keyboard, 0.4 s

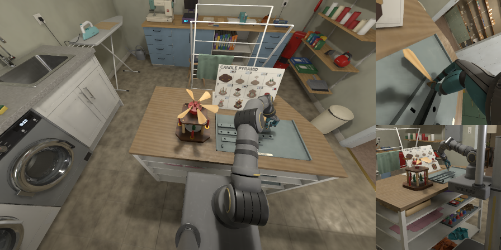R 517 661 458, -3 98 -20, 99 0 -12, 0, tips 13 33 104, 14 45 105, 5 37 59. Base. Camera 709, 0 81 58, 100 0 0

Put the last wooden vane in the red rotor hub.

> a54 r65 w14 q10 middle 0 0 -2
